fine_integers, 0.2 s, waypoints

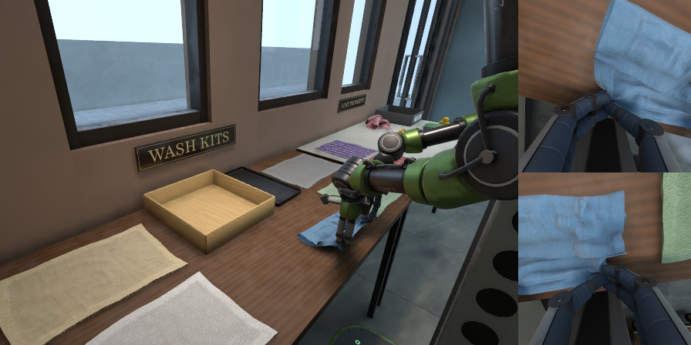R 213 -90 50, 0 0 -100, -9 -100 0, 0, tips 0 -5 145, 12 5 147, -12 4 147. L 211 74 51, 0 1 -100, 18 -98 0, 0, tips 0 6 144, 12 -2 145, -12 0 145. Base. Camera -16 749 546, 58 -71 -41, -76 -64 4
21276,-9000,4990,31372,-1355,4,0,0,-537,14527,1151,452,14660,-1152,417,14655,21121,7371,5076,-31242,-2762,-62,0,0,622,14386,1152,-154,14515,-1152,-26,14511,0,0,0

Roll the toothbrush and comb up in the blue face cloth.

21711,-9037,6084,31378,-1128,3,0,0,2375,12612,1152,-1786,13344,-1152,-1895,13307,21617,7415,6169,-31235,-2438,62,0,0,-1950,12749,1152,1780,13353,-1152,1870,13384,-6,3,0
